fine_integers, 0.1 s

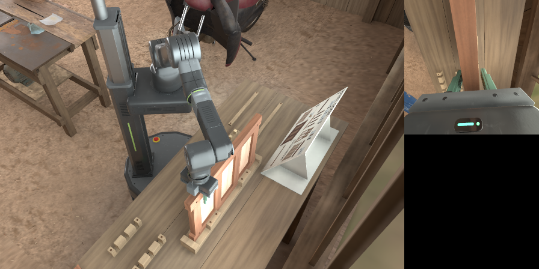R 191 -693 1058, 0 0 -100, 80 -60 0, 42. Base. Camera 193 -1266 2072, 1 63 -77, 100 -4 -1
19142,-69326,105799,-28116,-13990,15,4191,0,0,0

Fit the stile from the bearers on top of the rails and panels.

19207,-69339,103966,-28104,-13984,10,4191,-5,-16,-7
